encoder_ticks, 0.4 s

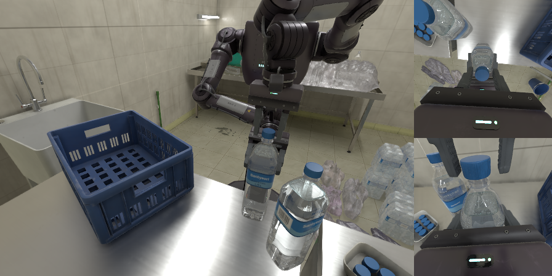R joints 47 7 -83 86 55 -64 -151, 621 71 195, 94 3 -35, 3 -100 0, 74. L joints 120 0 -129 54 -76 46 138, 611 68 294, 0 0 -100, -4 -100 0, 46. Torso joints 820. Camera 1083 103 533, -80 -34 -50, -40 92 1
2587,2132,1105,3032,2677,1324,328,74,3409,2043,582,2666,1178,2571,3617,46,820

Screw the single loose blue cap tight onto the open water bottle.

2588,2133,1102,3032,2680,1325,327,69,3408,2040,580,2662,1178,2575,3610,0,820
